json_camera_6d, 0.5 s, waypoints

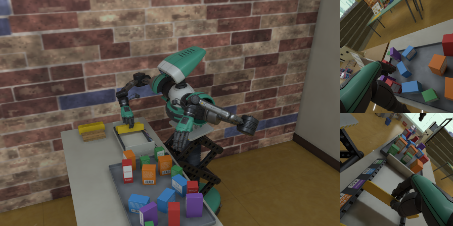R -259 88 2062, 3 92 39, 38 35 -85, 0, tips 15 38 124, 23 52 125, 6 52 125, -11 42 56, -22 42 51. L 56 147 1573, 2 90 44, 51 -38 77, 96, tips 15 12 123, 21 -106 124, 4 -106 125, -13 -107 122, -28 -104 102. Base. Camera 1914, 0 -90 -44
{"right": {"position": [-0.259, 0.088, 2.062], "rotation": [0.923, -0.177, 0.342, 0.384, 0.352, -0.854], "gripper": 0.000, "thumb": [0.015, 0.038, 0.124], "index": [0.023, 0.052, 0.125], "middle": [0.006, 0.052, 0.125], "ring": [-0.011, 0.042, 0.056], "little": [-0.022, 0.042, 0.051]}, "left": {"position": [0.056, 0.147, 1.573], "rotation": [-0.860, -0.208, 0.466, 0.510, -0.384, 0.770], "gripper": 0.096, "thumb": [0.015, 0.012, 0.123], "index": [0.021, -0.106, 0.124], "middle": [0.004, -0.106, 0.125], "ring": [-0.013, -0.107, 0.122], "little": [-0.028, -0.104, 0.102]}, "base": [0.000, 0.000, 0.000]}

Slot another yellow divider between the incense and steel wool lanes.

{"right": {"position": [-0.259, 0.097, 2.065], "rotation": [0.912, -0.190, 0.363, 0.408, 0.336, -0.849], "gripper": 0.000, "thumb": [0.016, 0.044, 0.121], "index": [0.023, 0.050, 0.124], "middle": [0.006, 0.049, 0.123], "ring": [-0.010, 0.042, 0.056], "little": [-0.021, 0.041, 0.051]}, "left": {"position": [0.057, 0.147, 1.573], "rotation": [-0.860, -0.211, 0.465, 0.510, -0.384, 0.770], "gripper": 0.096, "thumb": [0.015, 0.012, 0.123], "index": [0.021, -0.106, 0.124], "middle": [0.004, -0.106, 0.125], "ring": [-0.013, -0.107, 0.122], "little": [-0.028, -0.104, 0.102]}, "base": [0.000, 0.000, 0.000]}
